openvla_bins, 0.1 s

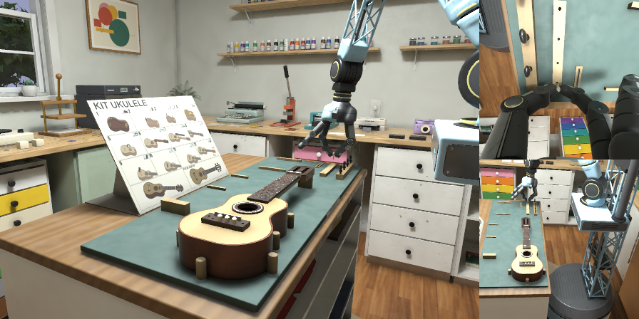R 336 -31 1198, -8 97 25, -87 -19 45, 3, tips 0 -16 176, 30 114 166, 0 11 178, -30 118 163. Base. Camera 307, 1 -98 -22

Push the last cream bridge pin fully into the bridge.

120 123 113 128 137 131 0 128 129 127 128 127 129 128 127 127 128 127 129 128 128 128
